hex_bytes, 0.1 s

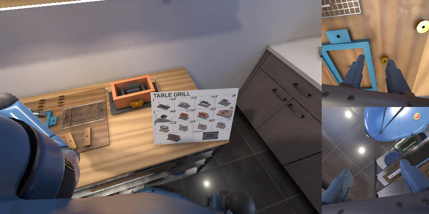R 242 750 17, 0 100 0, -97 0 23, 94. L -640 643 333, -22 98 0, -1 0 -100, 43. Base. Camera 1620, 0 81 59, 100 0 0

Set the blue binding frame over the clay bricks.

8008008008008008000006DC7F58257EC8787498A2800800800
